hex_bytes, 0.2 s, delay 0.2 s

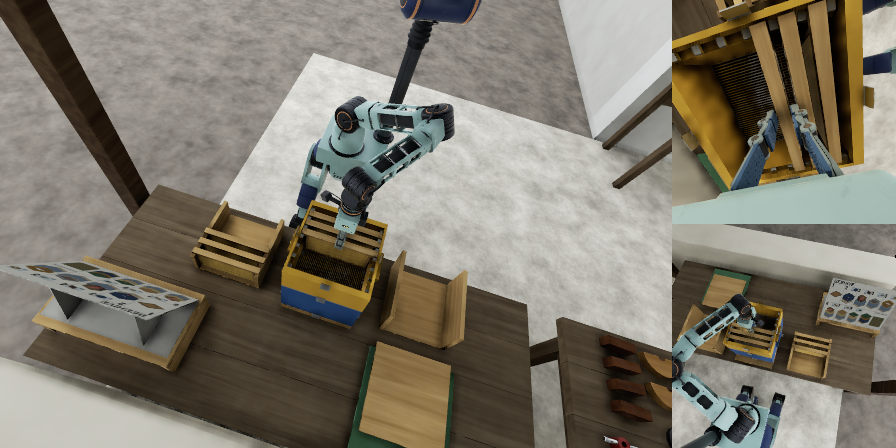R 149 898 526, 0 100 0, 28 0 96, 25. Base. Camera 1228, 12 83 54, 99 -15 0

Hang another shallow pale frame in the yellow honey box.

92E7F96B6800800800D11800800800
